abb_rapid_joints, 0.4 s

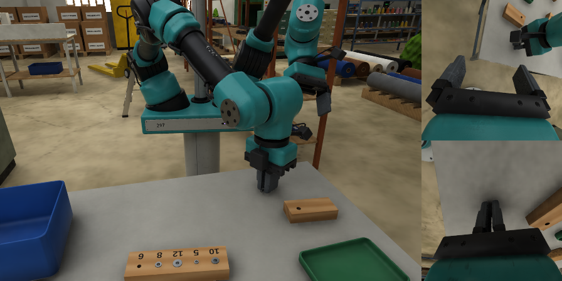R joints -21 68 59 160 -62 -98, 696 133 14, -1 1 -100, 76 65 0, 7. L joints -2 18 123 67 -14 121, 547 257 136, 69 -5 -73, 22 -94 27, 94. Camera 1216 -15 369, -90 4 -43, 5 100 -1
T_ROB_R: MoveAbsJ [-21.2,68.1,59.4,159.8,-62.0,-98.2], vmax, fine, tool0;
T_ROB_R: g_MoveTo 6.9;
T_ROB_L: MoveAbsJ [-1.9,18.3,123.2,67.1,-13.9,121.0], vmax, fine, tool0;
T_ROB_L: g_MoveTo 94.0;

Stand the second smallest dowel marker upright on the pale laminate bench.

T_ROB_R: MoveAbsJ [-23.3,66.4,56.3,154.5,-66.2,-81.5], vmax, fine, tool0;
T_ROB_R: g_MoveTo 5.6;
